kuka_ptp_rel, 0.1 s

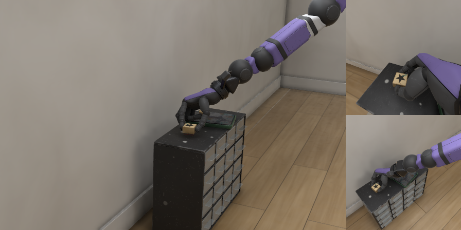R joints -43 26 38 1 -13 53, 451 461 331, -3 61 -79, 100 4 0, 32, tips 15 20 122, 23 66 123, 6 68 123, -8 30 74, -17 31 66. Torso joints 22. Camera -88 1806 831, 38 -87 -31, -91 -41 3

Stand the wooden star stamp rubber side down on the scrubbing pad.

PTP_REL {A1 -0.01, A2 -0.98, A3 2.85, A4 0.02, A5 -1.87, A6 -0.04}
GRIP(16.9)
SET_index({index_x 1.0, index_y 0.5, index_z 0.6})
SET_little({little_x -0.2, little_y -0.3, little_z -1.1})
